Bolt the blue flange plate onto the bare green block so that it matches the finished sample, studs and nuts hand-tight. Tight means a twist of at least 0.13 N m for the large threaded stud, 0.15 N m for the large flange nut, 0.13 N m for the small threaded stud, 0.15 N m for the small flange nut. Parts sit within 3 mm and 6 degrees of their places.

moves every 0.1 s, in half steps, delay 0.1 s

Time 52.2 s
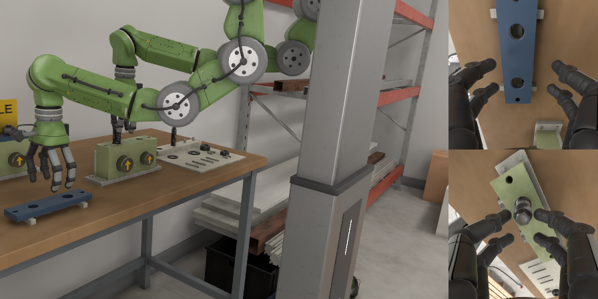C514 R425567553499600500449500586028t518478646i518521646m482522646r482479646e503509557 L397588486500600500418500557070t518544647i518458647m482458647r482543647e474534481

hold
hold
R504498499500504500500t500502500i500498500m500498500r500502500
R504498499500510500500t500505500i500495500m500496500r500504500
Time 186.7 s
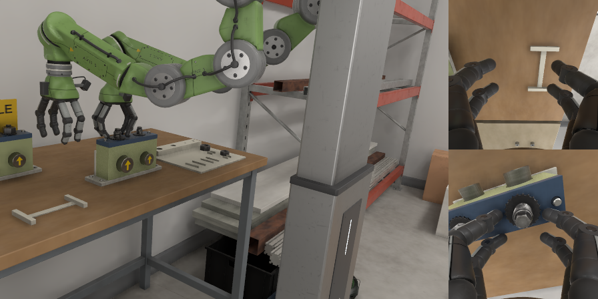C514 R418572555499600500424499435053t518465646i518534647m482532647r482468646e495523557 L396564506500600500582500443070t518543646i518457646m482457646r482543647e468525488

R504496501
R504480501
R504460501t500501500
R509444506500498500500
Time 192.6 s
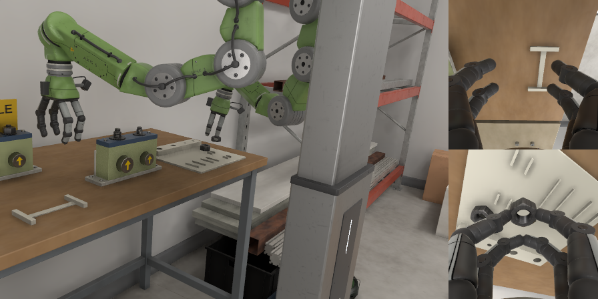C514 R490583628481598500504501400027t518479646i518522646m482505641r482494641e550546571 L396564506500600500582500443070t518543646i518457646m482457646r482543647e467525488

R447468440498392500500
R446468439498394500500
R446468439500394500500
R445468441500392500500
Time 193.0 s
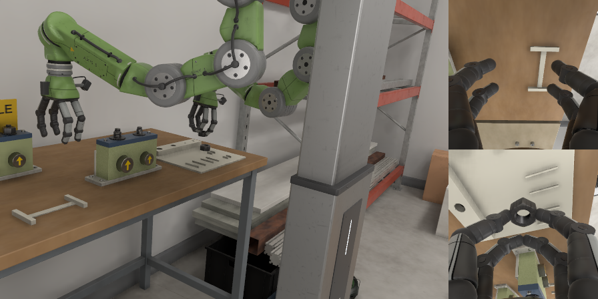C514 R478577615487598486573500431027t518479646i518522646m482505641r482494641e542540575 L396564506500600500582500443070t518543646i518457646m482457646r482543647e467525488

R446468439498392500500
R446468439498394502500
R447468440500394502500
R448466438500394502500
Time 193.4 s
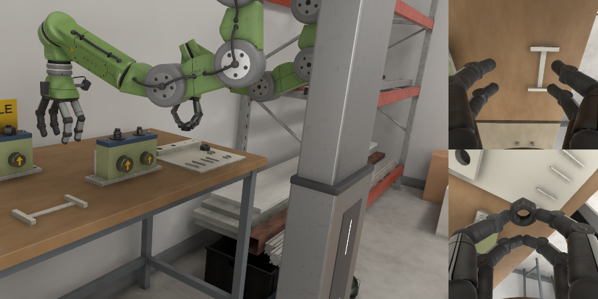C514 R466571602501598481600499503027t518479646i518522646m482505641r482494641e531529576 L396564506500600500582500443070t518543646i518457646m482457646r482543647e467525488

R448466438500394500500
R446468437500394500500
R446470437498394502500
R448470438498394502500
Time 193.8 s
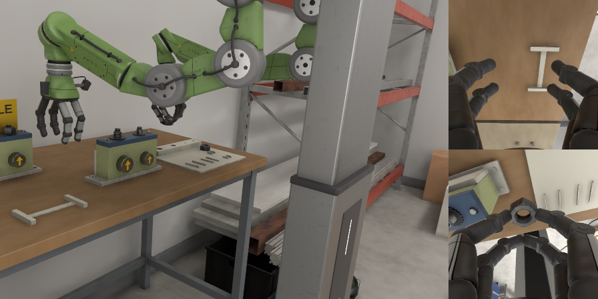C514 R454564589515598488568499573027t518479646i518522646m482505641r482494641e519516574 L396564506500600500582500443070t518543646i518457646m482457646r482543647e468525488

R448472438500396502500
R450480438500398502500
R453490441500404502500
R465498454500426502500e469466471 Le498502502
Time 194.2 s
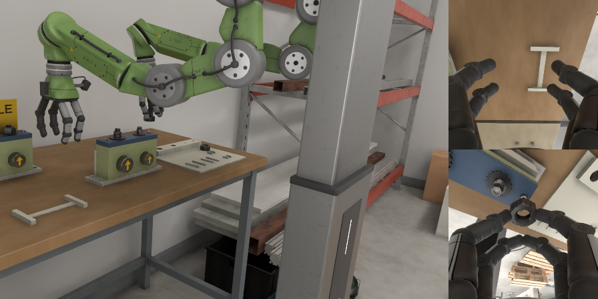C514 R442560576520598501498500600027t518479646i518522646m482505641r482494641e508505567 L396564506500600500582500443070t518543646i518457646m482457646r482543647e468525488

R478502469500450502500e479484481
R491502486500474502500e490502492
hold
hold
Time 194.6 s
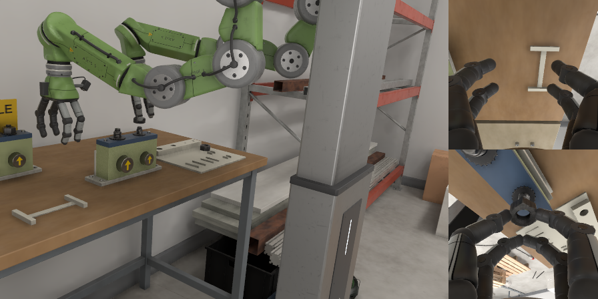C514 R437560571519598507466499594027t518479646i518522646m482505641r482494641e503501562 L396564506500600500582500443070t518543646i518457646m482457646r482543647e467525488

R504498501
hold
hold
hold
R506498501
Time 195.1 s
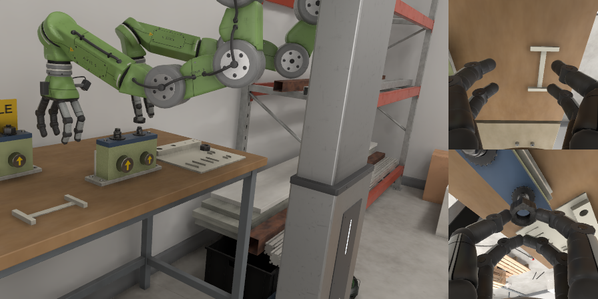C514 R437560571518598507467499594027t518479646i518522646m482505641r482494641e503501562 L396564506500600500582500443070t518543646i518457646m482457646r482543647e467525488

R506498501
hold
hold
R504506501498500500500
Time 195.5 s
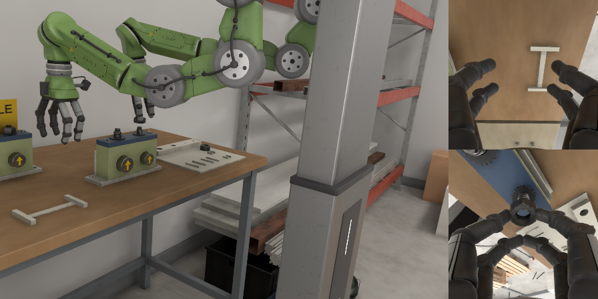C514 R438560571518598507467499594027t518479646i518522646m482505641r482494641e504501562 L396564506500600500582500443070t518543646i518457646m482457646r482543647e467525488

R503516503
R502518502
R502516500t500521492i499469487m500488494r500512494
R504514501
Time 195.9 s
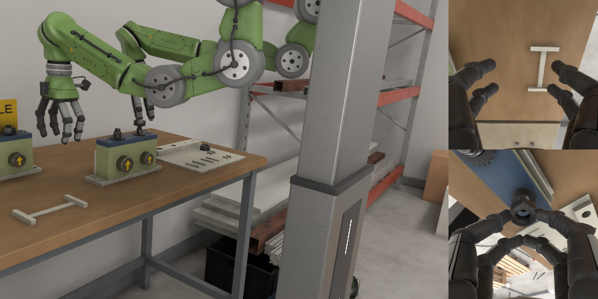C514 R438563571519598506467500594027t518479646i518522646m482505641r482494641e503503563 L396564506500600500582500443070t518543646i518457646m482457646r482543647e467525488

R506514501
R504506501
hold
hold
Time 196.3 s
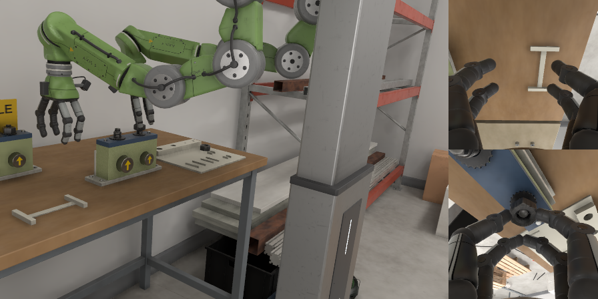C514 R438566571519598506467500594027t518479646i518522646m482505641r482494641e503504563 L396564506500600500582500443070t518543646i518457646m482457646r482543647e467525488

R504498499500516500500
R505498497500538500500
R504500493498572500500
R502500490498600502500
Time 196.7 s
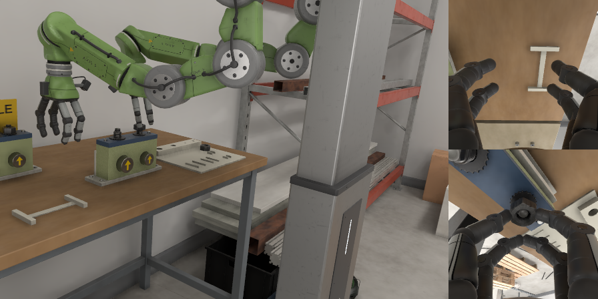C514 R438566571520598504480500598027t518479646i518522646m482505641r482494641e503505563 L396564506500600500582500443070t518543646i518457646m482457646r482543647e467525488

R501498488500614500500
R498498489500616500500
R496500491500616500500
R494500491500616500500t501521491i499469486
